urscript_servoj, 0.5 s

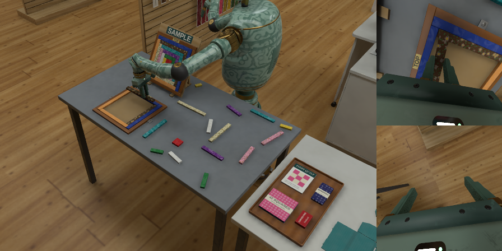R joints 60 -5 56 100 96 129 91, 492 -516 154, 33 -19 -93, -43 -90 3, 110. L joints 70 65 -72 81 118 -112 44, 456 469 79, -17 2 -98, 13 99 0, 20. Torso joints 333. Base. Camera -471 1832 1313, 32 -67 -67, -90 -43 0
servoj([1.0510, -0.0911, 0.9730, 1.7411, 1.6713, 2.2545, 1.5945]) # right
rq_move(0) # right
servoj([1.2215, 1.1302, -1.2486, 1.4149, 2.0599, -1.9576, 0.7759]) # left
rq_move(208) # left
set_torso([0.333])
set_base([0.000, 0.000, 0.0000])

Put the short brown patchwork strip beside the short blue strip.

servoj([1.0510, -0.0906, 0.9735, 1.7400, 1.6722, 2.2544, 1.5947]) # right
servoj([1.2123, 1.0099, -1.2630, 1.3020, 2.0092, -1.9869, 0.6659]) # left
rq_move(229) # left
set_base([0.000, 0.000, -0.0002])
